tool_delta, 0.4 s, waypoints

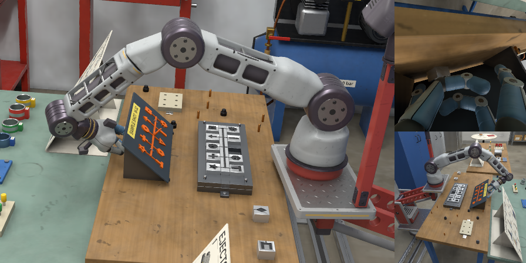R -109 922 1661, 73 51 45, -33 -30 89, 32, tips 18 26 95, 18 74 147, -18 -22 98, -18 -80 144. Base. Camera 967, 4 46 89, 100 -8 0

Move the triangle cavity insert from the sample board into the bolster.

R497489522496488500501t500499500i500500500m500500500r500500500 B500500500
